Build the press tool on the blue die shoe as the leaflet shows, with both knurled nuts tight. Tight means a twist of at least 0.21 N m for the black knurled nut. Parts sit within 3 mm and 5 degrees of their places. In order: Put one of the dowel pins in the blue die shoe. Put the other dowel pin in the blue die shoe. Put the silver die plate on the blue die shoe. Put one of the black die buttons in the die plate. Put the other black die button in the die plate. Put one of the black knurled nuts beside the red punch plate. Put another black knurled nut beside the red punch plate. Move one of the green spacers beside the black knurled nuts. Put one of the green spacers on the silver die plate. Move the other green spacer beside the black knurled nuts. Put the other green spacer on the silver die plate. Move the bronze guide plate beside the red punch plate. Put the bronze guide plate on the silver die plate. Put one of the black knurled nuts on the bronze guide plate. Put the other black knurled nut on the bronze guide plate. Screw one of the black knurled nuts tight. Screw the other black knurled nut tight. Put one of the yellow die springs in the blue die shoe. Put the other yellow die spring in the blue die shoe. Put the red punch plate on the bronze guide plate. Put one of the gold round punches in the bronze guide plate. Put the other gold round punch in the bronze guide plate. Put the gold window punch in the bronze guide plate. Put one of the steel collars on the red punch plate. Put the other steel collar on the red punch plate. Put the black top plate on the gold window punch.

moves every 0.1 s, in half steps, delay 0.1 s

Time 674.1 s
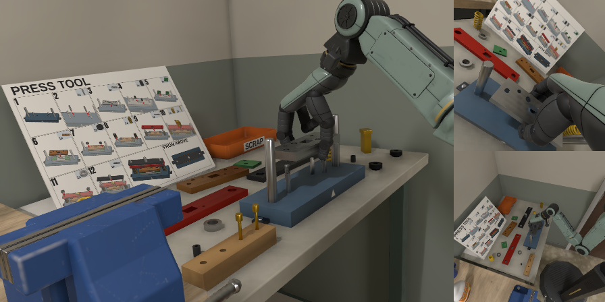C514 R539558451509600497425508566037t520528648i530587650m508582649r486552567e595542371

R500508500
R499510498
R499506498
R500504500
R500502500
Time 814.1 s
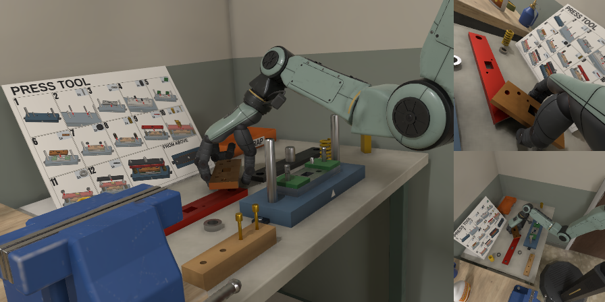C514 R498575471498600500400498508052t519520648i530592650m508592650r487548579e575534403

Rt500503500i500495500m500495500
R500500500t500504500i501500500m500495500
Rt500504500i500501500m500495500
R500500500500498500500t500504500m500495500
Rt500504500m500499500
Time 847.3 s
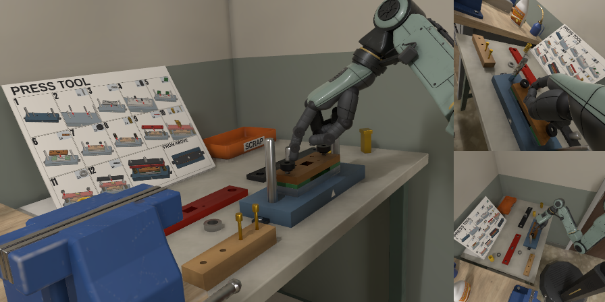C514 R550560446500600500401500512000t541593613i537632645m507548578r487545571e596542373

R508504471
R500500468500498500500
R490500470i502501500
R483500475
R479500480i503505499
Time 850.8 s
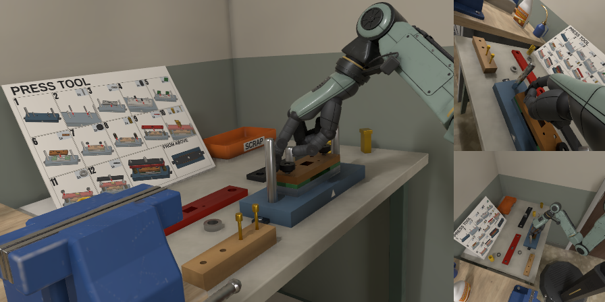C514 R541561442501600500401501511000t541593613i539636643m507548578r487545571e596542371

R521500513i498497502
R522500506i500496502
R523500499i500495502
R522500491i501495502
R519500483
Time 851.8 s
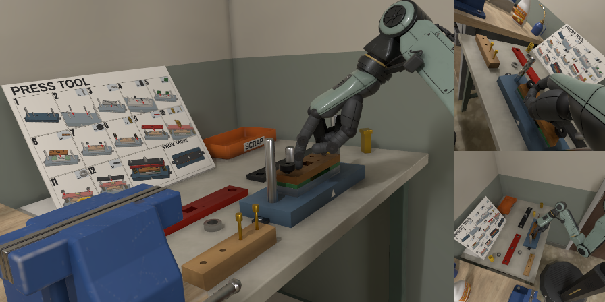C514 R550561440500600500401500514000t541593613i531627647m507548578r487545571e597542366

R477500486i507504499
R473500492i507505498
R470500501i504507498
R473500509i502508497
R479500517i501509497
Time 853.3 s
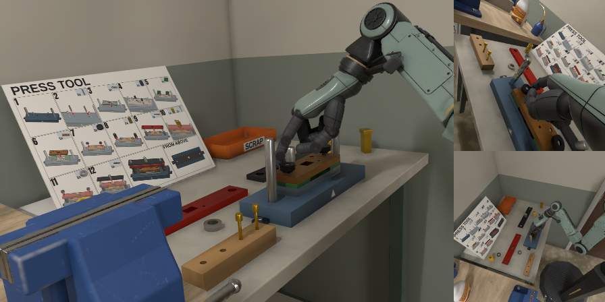C514 R543561444500600500401500512000t541593613i535636644m507548578r487545571e596542373

R510500503i501495502
R519500503
R525500498i502495502
R524500490i502494502
R521500483i503494502
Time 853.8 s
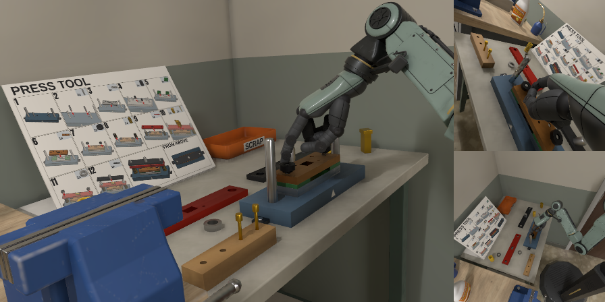C514 R546561445500600500401500512000t541593613i535633645m507548578r487545571e596542372

R514500477
R506500472
R499500470i505501499
R489500474i505502499
R483500479i504504499
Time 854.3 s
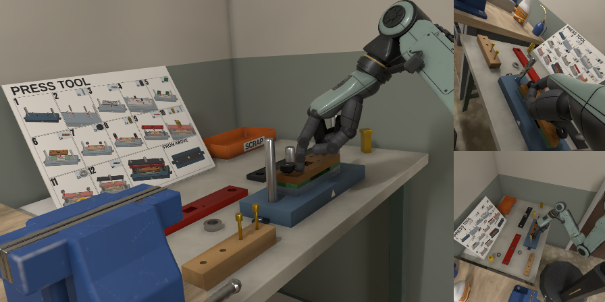C514 R550561440500600500401500513000t541593613i536625647m507548578r487545571e597542366

R479502485i503507498
R475500493
R473500502i501507497
R474500511i500508497
R479498517i500509496
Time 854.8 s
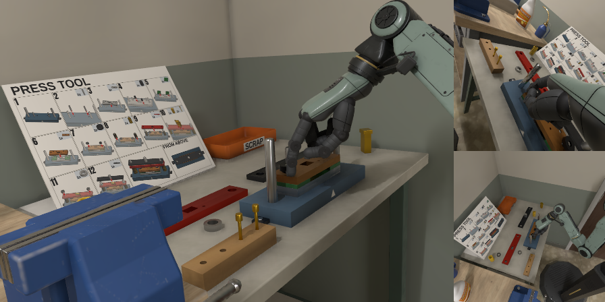C514 R545561436501600500401501511000t541593613i540626647m507548578r487545571e598542365

R485498521i499507497
R493498525i498505498
R500500526i496501501
R509500522i497500501
R514500518i497497502
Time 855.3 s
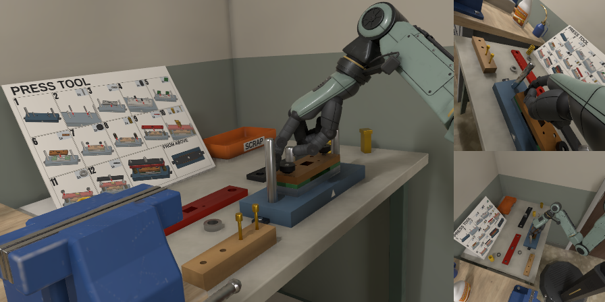C514 R541561442501600500401501511000t541593613i540637642m507548578r487545571e596542371

R520500511i498495502
R524500505i498493502
R526500500i499492503
R525500492i501492503
R521500483
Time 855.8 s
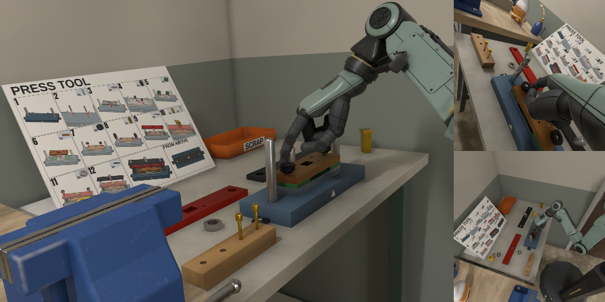C514 R546561445500600500401500512000t541593613i535635644m507548578r487545571e596542372

R514500475i503495502
R506500472
R499502470
R491502473i505501499
R483500479
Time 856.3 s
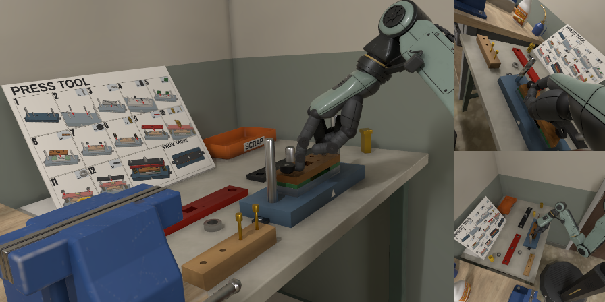C514 R550561440500600500401500513000t541593613i535625648m507548578r487545571e597542366

R476500484i503504499
R475500491i502505499
R474500500i501507498
R473500509i500508498
R477500518i500509497
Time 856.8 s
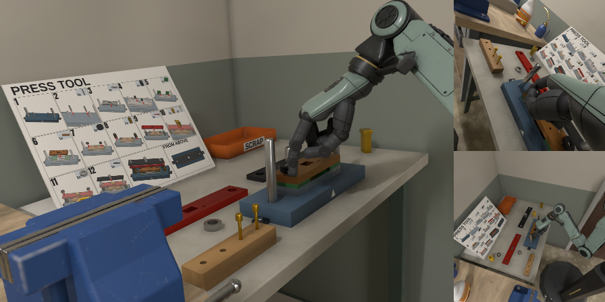C514 R544561436501600500401501511000t541593613i540624648m507548578r487545571e598542366

R484500524i499510497
R494498526i498508497
R500498526i497505498
R509500522i496501499
R515500520i497498500
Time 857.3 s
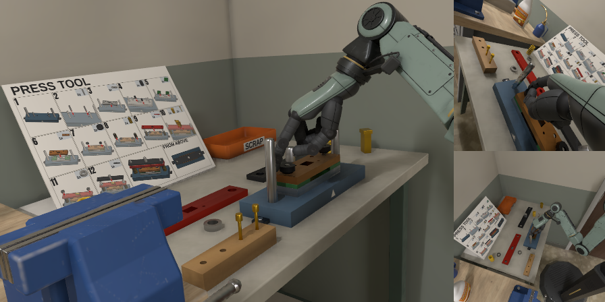C514 R541561442501600500401501511000t541593613i539637643m507548578r487545571e596542372

R521500513i497496502
R522500506i499497501
R523500499i500496502
R522500491i501494502
R521500483
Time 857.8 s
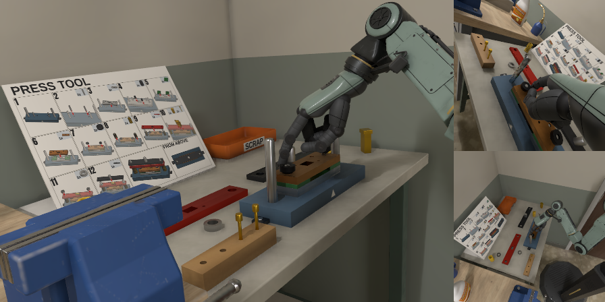C514 R546561445500600500401500512000t541593613i535638642m507548578r487545571e596542372

R516500476i503493503
R508500471i503494502
R500502468i507493503
R489504468i509496502
R480504472i509499500
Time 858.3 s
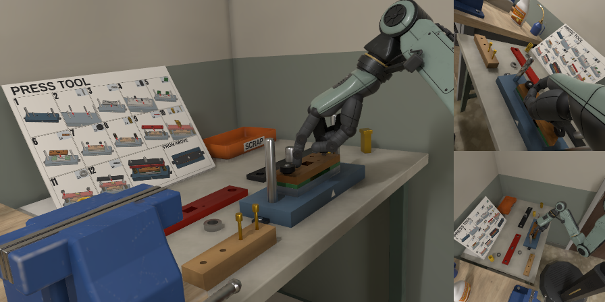C514 R550560441499600500401499514000t541593613i530627646m507548578r487545571e597542366

R476502484i505502499
R474500494i504508497
R473500502i502507498
R475500508i502508498
R478498515i499508498
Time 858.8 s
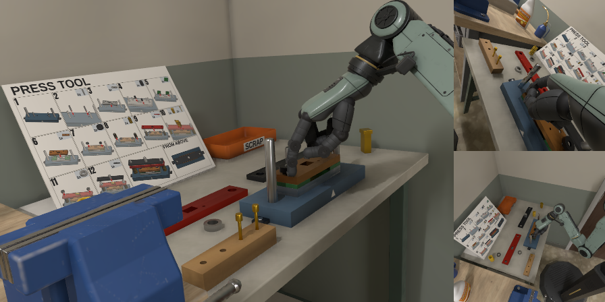C514 R544561436501600500401501512000t541593613i541625647m507548578r487545571e598542365

R485500521i497509497
R494500526
R501498528i496504498
R509500522i497501500
R513500516i497499501
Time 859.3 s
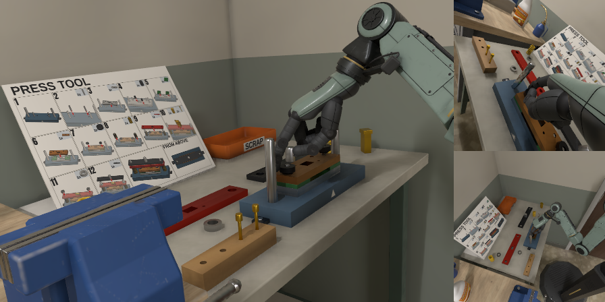C514 R541561442501600500401501511000t541593613i539637643m507548578r487545571e596542372

R508500510
R503500503
Ri499498501
Ri500497501
R503500501
R510500503i500496501
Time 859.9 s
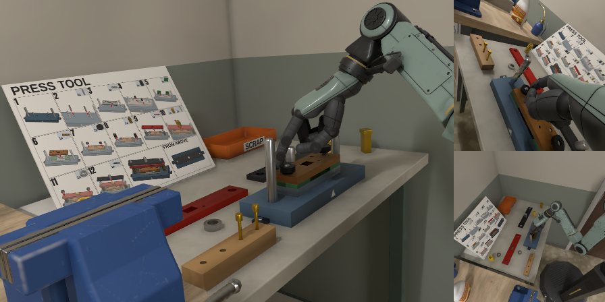C514 R543561444500600500401500512000t541593613i536636644m507548578r487545571e596542373

R519500503i500494502
R525500498i500492502
R525500492i501491503
R521500483
R515500474i503493502
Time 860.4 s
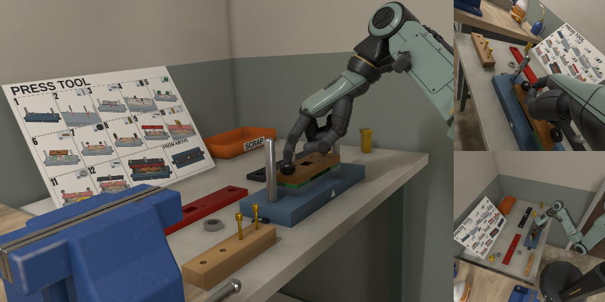C514 R547561445500600500401500513000t541593613i534632645m507548578r487545571e596542371

R506500472i504496501
R499500470i505500500
R491500473i505503500
R485500480i503505499
R479500487
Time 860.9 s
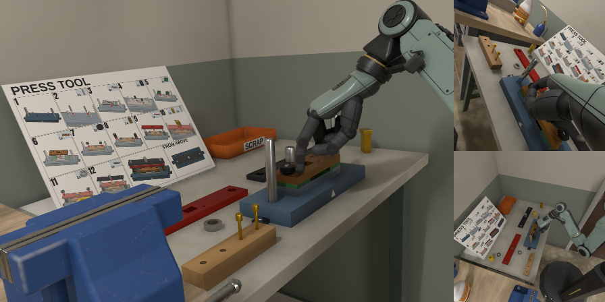C514 R549561438500600500401500513000t541593613i536622648m507548578r487545571e598542365

R474500494i502509497
R472500501i500507498
R474500511i500507498
R481500517i499506498
R486500523i498505498
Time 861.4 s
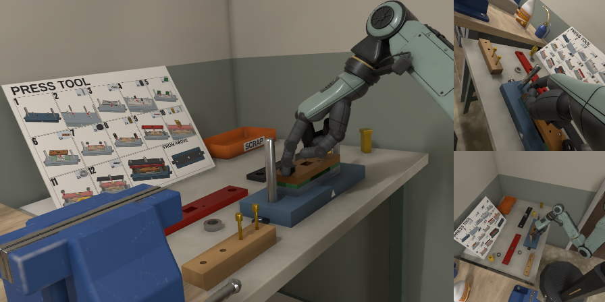C514 R543561437501600500401501511000t541593613i541630646m507548578r487545571e598542366

R493500525i497504498
R502498525i496502499
R509500522i497499500
R514500518i498496501
R520500511i499496502
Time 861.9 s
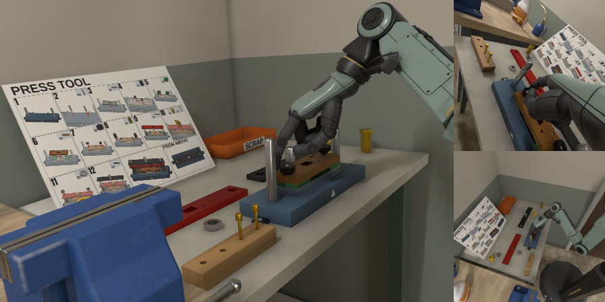C514 R542561443500600500401501512000t541593613i537637643m507548578r487545571e596542372

R524500505
R525500498i501496502
R524500490i501493503
R519500483i502493503
R514500477i503492503
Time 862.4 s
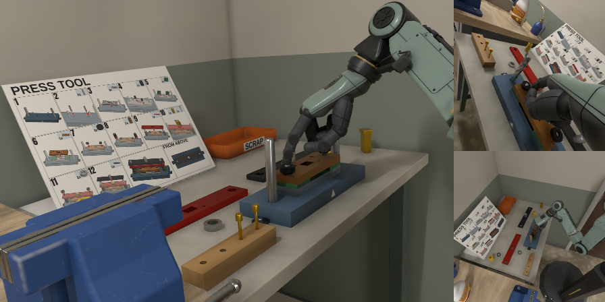C514 R547561445500600500401500513000t541593613i534636644m507548578r487545571e596542371

R509500470i504492503
R503502466i505493502
R495500461i508495502
R491500458i512494502
R494498464i516495502
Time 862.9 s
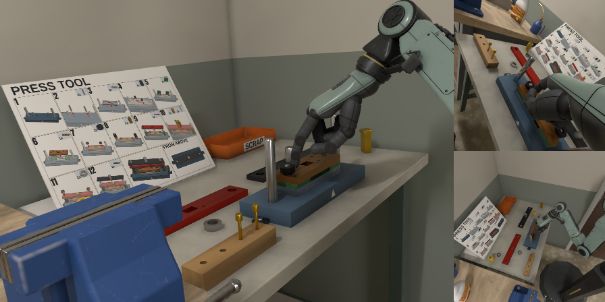C514 R549561440500600500401500516000t541593613i524631645m507548578r487545571e597542365

R498494468i519496501
R497486471i521497501
R495474478i523498501
R498466522i519504498
R507470569i500504499
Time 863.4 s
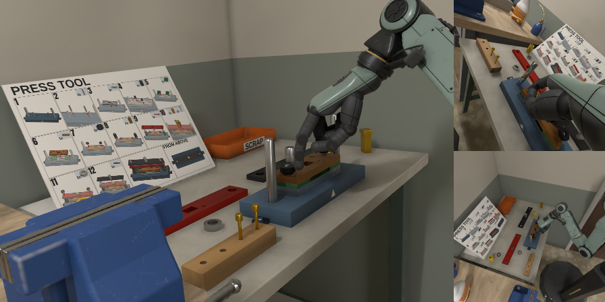C514 R549558436501600500401501515000t541593613i540626647m507548578r487545571e598542364

R505482560i494505499
R502494525i493504499
R502498499i496502500
hold
Ri499500500
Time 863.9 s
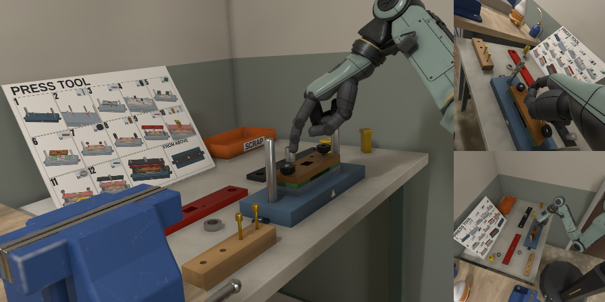C514 R550553446500600499401500512000t541593613i538632645m507548578r487545571e595542377

R499502503 B492500500
B482500500
B478500500
B484500500
hold
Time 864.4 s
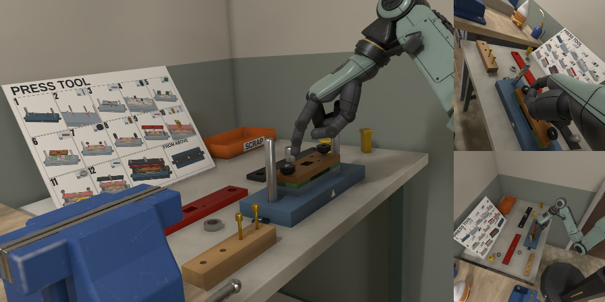C514 R550554440500600499401501512000t541593613i537632645m507548578r487545571e595542371

hold
hold
hold
hold
hold
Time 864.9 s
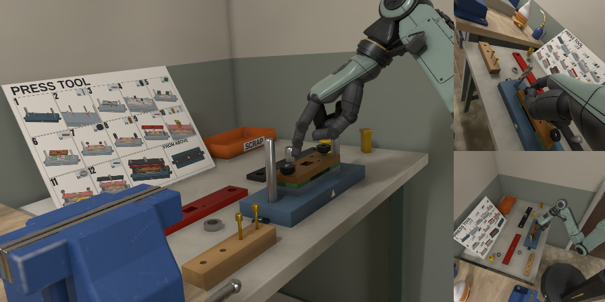C514 R550554438500600500401501512000t541593613i537632645m507548578r487545571e595542369

hold
hold
R503486503500506500500
R507472506500512500500
R512480513500520500500
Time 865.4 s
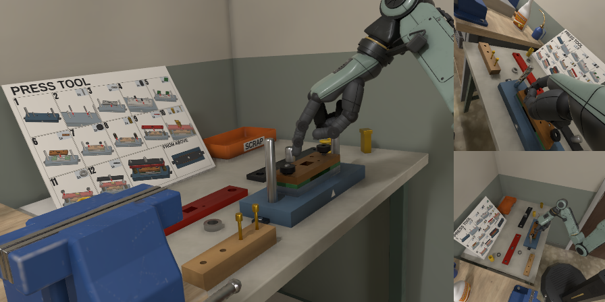C514 R550552438500600500401500513000t541593613i537632645m507548578r487545571e595542369

R517494519500528500500
R520500522500532500500
R522500521500532500500
R519500520500532500500
R519502520502534499500
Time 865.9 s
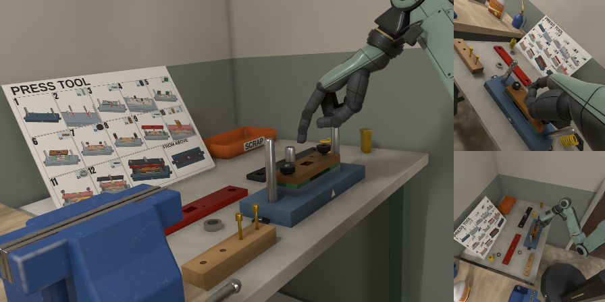C514 R555550443500600499407500538000t541593613i537632645m507548578r487545571e596542368

R520502522502532499500
R519500520502532499500
R517500519502528499500
R515504515500524500500
R510514509500516500500
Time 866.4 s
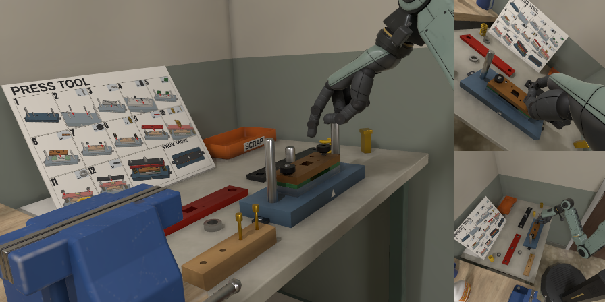C514 R560550449500600500423500564000t541593613i537632645m507548578r487545571e596542365

R504522505502508499500
R501516502
R500508500
R500504500500500500500
hold
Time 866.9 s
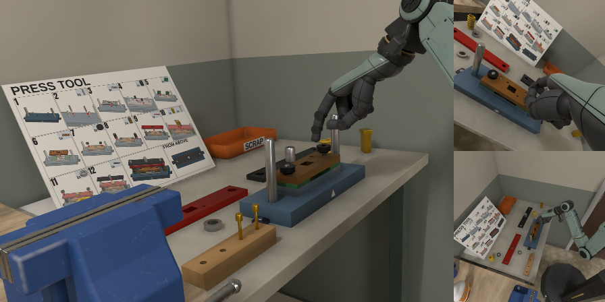C514 R561554451500600500428500570000t541593613i537632645m507548578r487545571e597542361

hold
R499514498
R499528498
R501532497
R500528500
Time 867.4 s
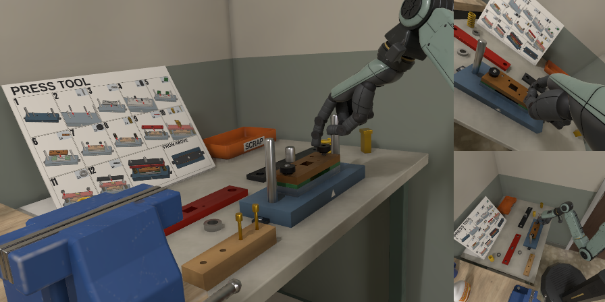C514 R561557450500600500428500570000t541593613i537632645m507548578r487545571e597542359

R495518513
R492506527
R500500532
R510498529
R516498524
